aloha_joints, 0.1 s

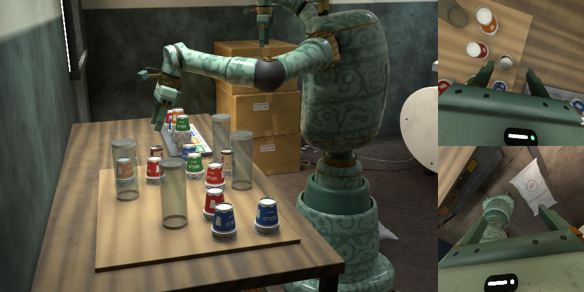R joints 146 63 -103 126 -100 125 -160, 350 -263 327, 0 0 -100, 0 -100 0, 110. L joints 81 71 -64 91 100 -101 80, 550 502 159, 29 17 -94, 51 -86 0, 69. Torso joints 273. Base. Camera 22 1720 519, 25 -92 -31, -97 -26 -2
[1.405, 1.235, -1.115, 1.586, 1.750, -1.771, 1.398, 0.63, 2.548, 1.094, -1.795, 2.204, -1.754, 2.182, -2.785, 1.00, 0.273, 0.000, 0.000, 0.000]

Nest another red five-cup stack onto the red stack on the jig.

[1.359, 1.300, -1.102, 1.510, 1.723, -1.700, 1.329, 0.63, 2.548, 1.093, -1.796, 2.204, -1.754, 2.182, -2.785, 1.00, 0.273, 0.000, 0.000, 0.000]
